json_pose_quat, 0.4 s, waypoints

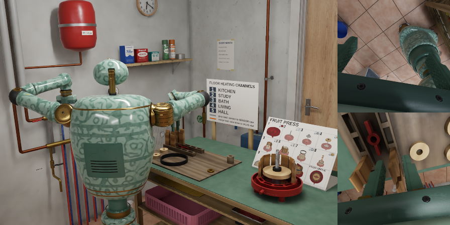R 533 -252 159, 0 0 -100, -71 70 0, 28. L 361 376 295, 0 0 -100, 0 -100 0, 110. Base. Camera -1484 -454 714, 97 12 -21, 11 -99 -3
{"right": {"position": [0.533, -0.252, 0.159], "rotation": [0.001, 0.388, -0.922, -0.001], "gripper": 0.028}, "left": {"position": [0.361, 0.376, 0.295], "rotation": [0.001, -1.000, 0.000, 0.000], "gripper": 0.110}, "base": [0.000, 0.000, 0.000]}

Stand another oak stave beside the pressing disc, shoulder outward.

{"right": {"position": [0.561, -0.229, 0.157], "rotation": [-0.003, 0.415, -0.910, 0.001]}, "left": {"rotation": [0.000, -1.000, 0.000, 0.000]}}
